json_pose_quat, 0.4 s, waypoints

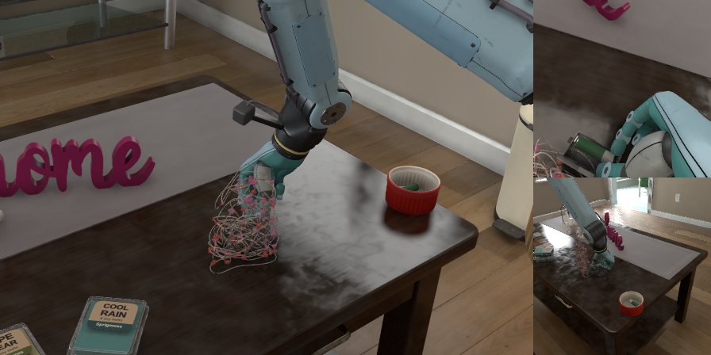R 583 -463 21, 12 42 -90, 39 -85 -35, 10, tips 21 16 126, 20 38 112, 6 43 74, -10 40 66, -21 39 60. Camera 690 502 684, -11 -85 -51, -99 9 6
{"arm": {"position": [0.583, -0.463, 0.021], "rotation": [0.200, -0.958, -0.182, -0.099], "gripper": 0.010, "thumb": [0.021, 0.016, 0.126], "index": [0.020, 0.038, 0.112], "middle": [0.006, 0.043, 0.074], "ring": [-0.010, 0.040, 0.066], "little": [-0.021, 0.039, 0.060]}}

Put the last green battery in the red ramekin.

{"arm": {"position": [0.582, -0.463, 0.021], "rotation": [0.202, -0.956, -0.183, -0.111], "gripper": 0.000, "thumb": [0.022, 0.024, 0.125], "index": [0.020, 0.033, 0.108], "ring": [-0.010, 0.041, 0.066]}}
